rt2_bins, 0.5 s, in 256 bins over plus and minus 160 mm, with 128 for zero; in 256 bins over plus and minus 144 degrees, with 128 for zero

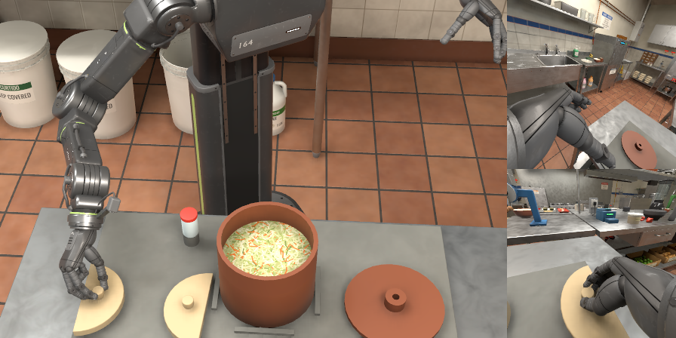R 459 -536 50, 58 21 -79, 34 -94 0, 14, tips 12 25 104, 20 51 106, 5 53 105, -8 34 51, -17 33 46. L 486 227 366, 45 -65 -61, -81 -59 3, 81, tips 13 10 103, 18 -89 104, 3 -89 105, -11 -90 102, -24 -88 86. Base. Camera 1298 -608 1140, -64 31 -70, 44 90 -1

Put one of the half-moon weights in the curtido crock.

0 128 128 144 128 128 128 254 129 129 128 128 128 129 128 128 128 128 128 126 127 129 126 128 128 128 128 128 128 0 128 128 128 128 128 128 128 128 128 128 128 128 128 128 128 128 128 128
